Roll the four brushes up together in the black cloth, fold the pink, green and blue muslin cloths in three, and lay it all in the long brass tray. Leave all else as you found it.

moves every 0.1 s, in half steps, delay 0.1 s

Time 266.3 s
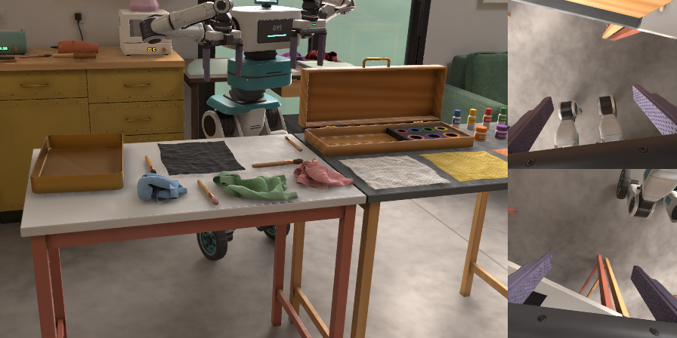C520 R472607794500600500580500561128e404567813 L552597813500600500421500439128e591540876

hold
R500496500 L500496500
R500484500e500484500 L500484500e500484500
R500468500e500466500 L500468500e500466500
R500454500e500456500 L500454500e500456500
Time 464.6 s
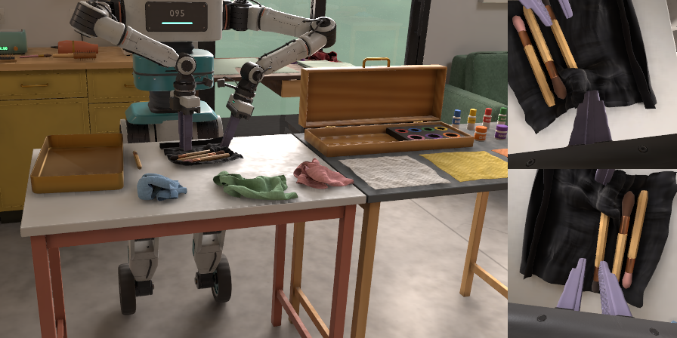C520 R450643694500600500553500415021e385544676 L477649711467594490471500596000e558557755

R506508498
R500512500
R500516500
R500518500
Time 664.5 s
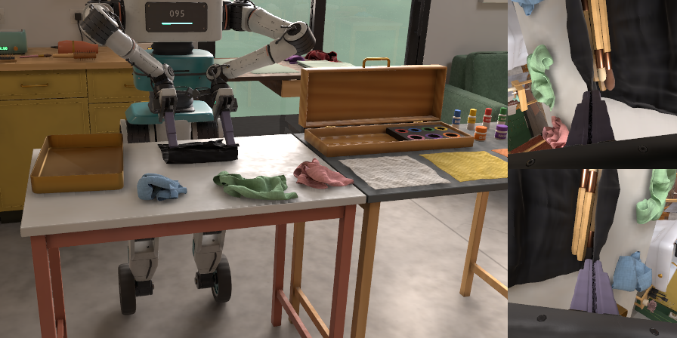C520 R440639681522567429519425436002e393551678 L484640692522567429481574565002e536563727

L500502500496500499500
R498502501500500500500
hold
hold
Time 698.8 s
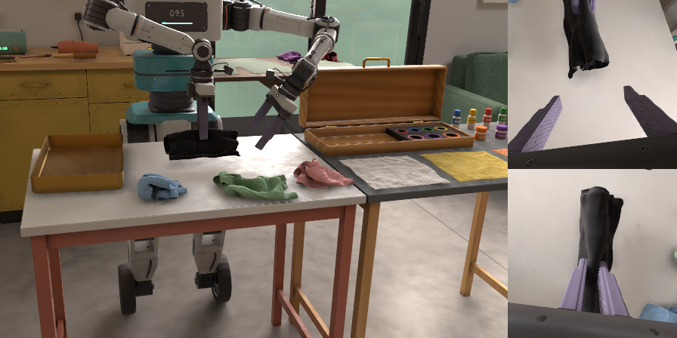C520 R462631684500600500529500404017e391539678 L502635696445583498471483594100e562556765

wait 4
R498482501 L503490497500502492493
R498466499 L506478492500502485485
R495460495 L506472490500502484500
R493464496 L508474492500502484477
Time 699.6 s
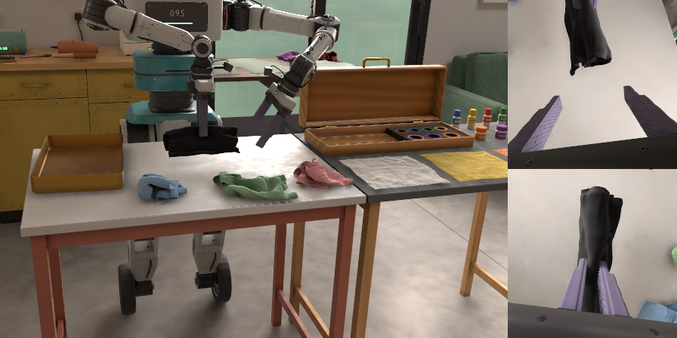C520 R462626684500600499529499404017e390536678 L502632694451587499471485595099e562554763

R490472494 L511478489500502484500
R488478493 L511480489500502484493
R483482492 L513484488500504484500
R478486489500502500500 L515486488500502484494
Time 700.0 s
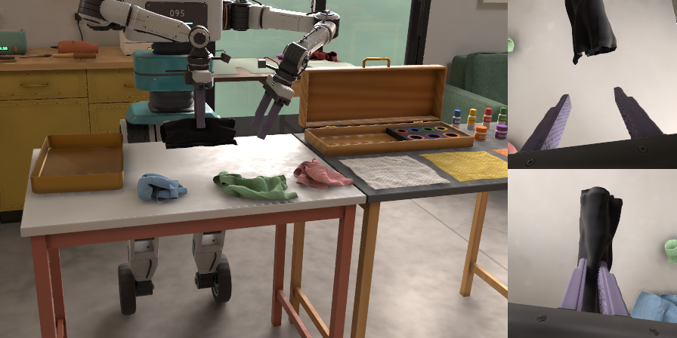C520 R459620683500600500529499404017e386533678 L505627692462593499471489595070e561550759

R471488483 L517488487500500485500e495480483
R464490481 L517488485498502486495
R456492476501502502500 L521488484499502488500
R452492474 L523490484501500487494
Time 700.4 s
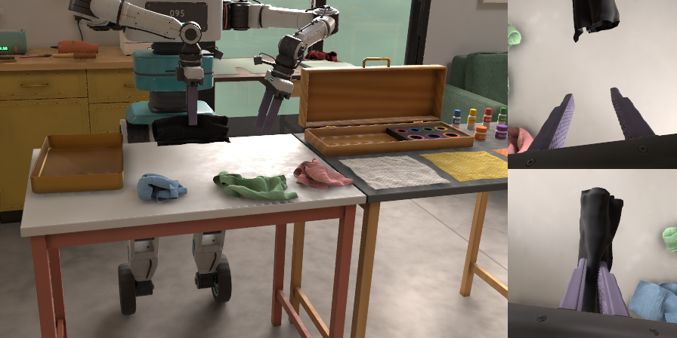C520 R452618679501600500528499404017e378532677 L509624689473596499471493596059e559547756

R449492470 L524492483501500487500
R444492469500502500500 L526494483501500487494
R442494468 L528492482501500487500
R441494466 L530492482501500487495
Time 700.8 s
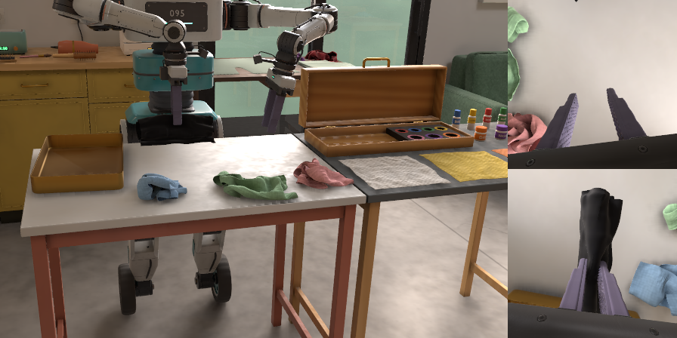C520 R441616673500600500527500404017e366531677 L514622685482598500471495595047e558545752

R441494466 L534494481501502487500
R441496466501502502500 L536496480499502488494
R444498467e453496510 L538496480499500488500
R446498467e457494511 L538496478501500487494
